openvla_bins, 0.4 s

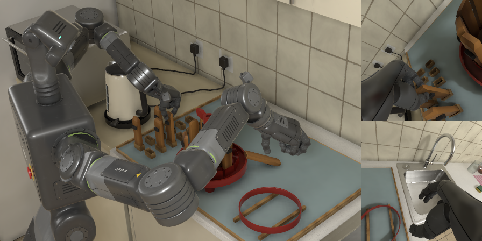R 253 70 1486, 7 68 73, 100 -5 -5, 59, tips 15 10 125, 23 84 125, 6 83 126, -10 40 66, -22 39 59. L -38 -17 2004, -4 77 64, -77 38 -51, 0, tips 15 -36 124, 16 -57 125, 6 -44 70, -10 -41 62, -21 -39 56. Base. Camera 1186, -7 -84 -53

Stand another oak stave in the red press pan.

128 128 128 128 128 128 155 128 128 128 128 128 128 128 128 128 128 128 128 128 128 128 125 89 100 128 128 128 0 128 128 128 128 128 128 128 128 125 128 127 126 127 127 126 128 128 128
